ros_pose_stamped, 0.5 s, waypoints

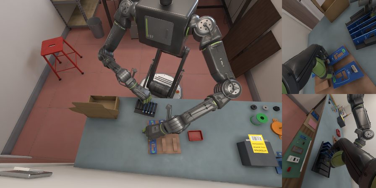R 408 66 41, 29 18 -94, -18 97 13, 6, tips 15 32 124, 15 62 125, 6 44 67, -10 40 61, -22 41 54. L 557 191 11, 10 3 -99, -49 87 -2, 20, tips 17 -21 106, 17 -69 107, 6 -44 71, -10 -41 63, -21 -39 57. Base. Camera 691 263 813, -37 -29 -88, -48 87 -8
right_pose: {position: {x: 0.4078, y: 0.0661, z: 0.0405}, orientation: {x: -0.081, y: 0.981, z: 0.080, w: 0.156}}
right_gripper: {position: 0.0061}
right_thumb: {thumb_x: 0.0150, thumb_y: 0.0318, thumb_z: 0.1240}
right_index: {index_x: 0.0155, index_y: 0.0615, index_z: 0.1246}
right_middle: {middle_x: 0.0065, middle_y: 0.0443, middle_z: 0.0671}
right_ring: {ring_x: -0.0099, ring_y: 0.0401, ring_z: 0.0608}
right_little: {little_x: -0.0220, little_y: 0.0410, little_z: 0.0541}
left_pose: {position: {x: 0.5571, y: 0.1910, z: 0.0109}, orientation: {x: -0.253, y: 0.966, z: 0.003, w: 0.054}}
left_gripper: {position: 0.0198}
left_thumb: {thumb_x: 0.0165, thumb_y: -0.0215, thumb_z: 0.1063}
left_index: {index_x: 0.0173, index_y: -0.0687, index_z: 0.1070}
left_middle: {middle_x: 0.0060, middle_y: -0.0439, middle_z: 0.0714}
left_ring: {ring_x: -0.0095, ring_y: -0.0407, ring_z: 0.0627}
left_little: {little_x: -0.0209, little_y: -0.0393, little_z: 0.0565}
base: {forward: 0.0000, left: 0.0000, turn_left: 0.000}

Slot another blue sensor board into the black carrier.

right_pose: {position: {x: 0.4327, y: 0.0580, z: 0.0779}, orientation: {x: -0.262, y: 0.935, z: 0.012, w: 0.240}}
right_gripper: {position: 0.0048}
right_thumb: {thumb_x: 0.0150, thumb_y: 0.0326, thumb_z: 0.1243}
right_index: {index_x: 0.0152, index_y: 0.0610, index_z: 0.1251}
right_middle: {middle_x: 0.0066, middle_y: 0.0444, middle_z: 0.0733}
right_ring: {ring_x: -0.0099, ring_y: 0.0402, ring_z: 0.0651}
right_little: {little_x: -0.0214, little_y: 0.0395, little_z: 0.0593}
left_pose: {position: {x: 0.5563, y: 0.1912, z: 0.0288}, orientation: {x: -0.253, y: 0.966, z: 0.003, w: 0.054}}
left_gripper: {position: 0.0036}
left_thumb: {thumb_x: 0.0166, thumb_y: -0.0239, thumb_z: 0.1057}
left_index: {index_x: 0.0176, index_y: -0.0638, index_z: 0.1063}
left_middle: {middle_x: 0.0060, middle_y: -0.0439, middle_z: 0.0680}
left_ring: {ring_x: -0.0097, ring_y: -0.0417, ring_z: 0.0605}
left_little: {little_x: -0.0210, little_y: -0.0403, little_z: 0.0549}
base: {forward: -0.0001, left: 0.0001, turn_left: 0.000}
